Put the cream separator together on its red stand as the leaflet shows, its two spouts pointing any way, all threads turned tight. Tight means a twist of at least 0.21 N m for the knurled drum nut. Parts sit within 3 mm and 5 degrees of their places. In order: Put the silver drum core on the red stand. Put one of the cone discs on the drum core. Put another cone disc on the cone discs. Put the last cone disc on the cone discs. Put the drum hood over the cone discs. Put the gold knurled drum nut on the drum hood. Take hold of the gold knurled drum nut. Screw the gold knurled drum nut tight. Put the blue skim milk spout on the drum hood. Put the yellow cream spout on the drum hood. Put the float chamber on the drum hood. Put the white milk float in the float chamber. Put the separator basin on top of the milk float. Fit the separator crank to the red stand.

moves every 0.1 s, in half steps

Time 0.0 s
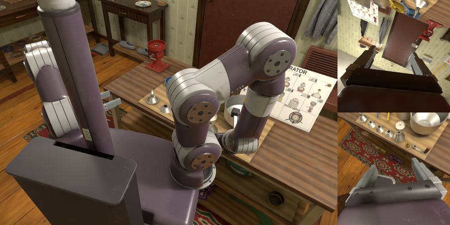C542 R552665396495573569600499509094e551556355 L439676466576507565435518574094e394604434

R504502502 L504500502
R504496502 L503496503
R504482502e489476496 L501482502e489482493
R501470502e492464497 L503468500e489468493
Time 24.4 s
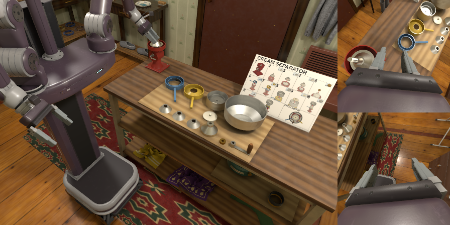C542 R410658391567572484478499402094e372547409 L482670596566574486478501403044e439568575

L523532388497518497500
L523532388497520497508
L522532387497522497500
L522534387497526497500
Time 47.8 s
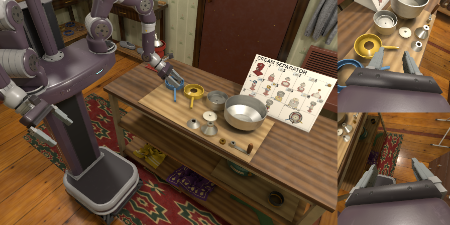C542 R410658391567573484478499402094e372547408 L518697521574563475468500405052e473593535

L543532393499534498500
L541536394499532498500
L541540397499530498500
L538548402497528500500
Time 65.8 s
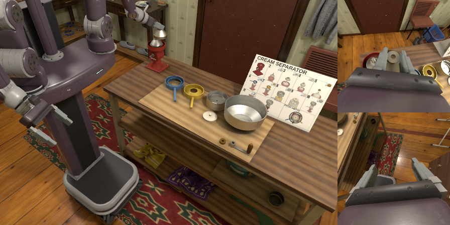C542 R410658391567572484478499402094e372547408 L487653616568556547557499418034e438564555

L464498581501482502500
L476502558501488502500
L488502532502492499500
hold
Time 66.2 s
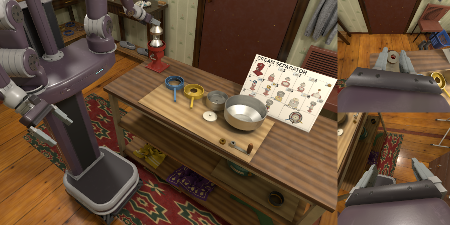C542 R410658391567572484478499402094e372547408 L481653628564556553565499424034e436566560

hold
hold
hold
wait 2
L503502503
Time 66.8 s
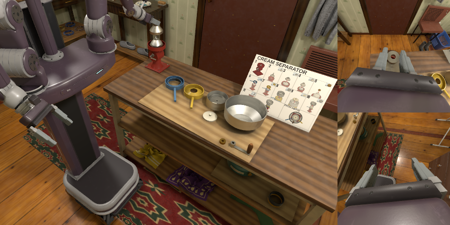C542 R410658391567572484478499402094e372547408 L481653628563555554565499424034e436567559

hold
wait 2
L503520503500500503500
L503538503
L504550502
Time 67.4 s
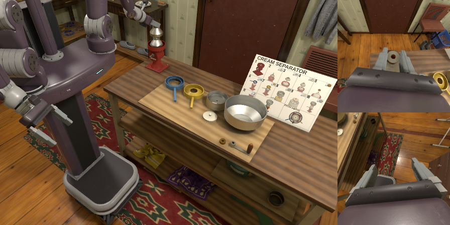C542 R410658391567572484478499402094e372547408 L481657629563556554565500424034e437569561

L503550503
L501552502
L501550502
L501542502
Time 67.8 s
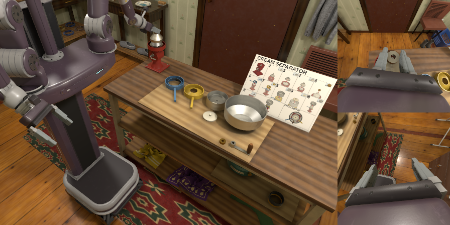C542 R410658391567572484478499402094e372547408 L481667629563556554565500424034e438576564

L503532503
L501526502
L501522502
L501520502
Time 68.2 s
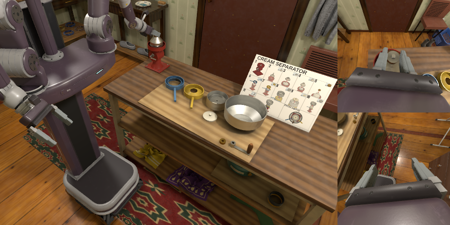C542 R410658391567572484478499402094e372547408 L481672629563556554565500424034e438581566

L503520503
hold
hold
hold
hold
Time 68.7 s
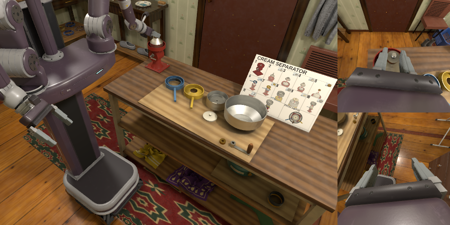C542 R410658391567572484478499402094e372547408 L481674629563556554565500424034e438582567

L504504502500502500518
hold
hold
hold
L501506502
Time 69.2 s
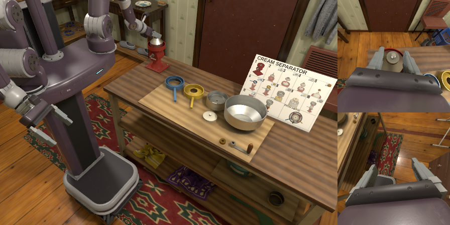C542 R410658391567572484478499402094e372547408 L481674629563556554565500424052e438582567

hold
hold
hold
L489488493500498500500
L477472480
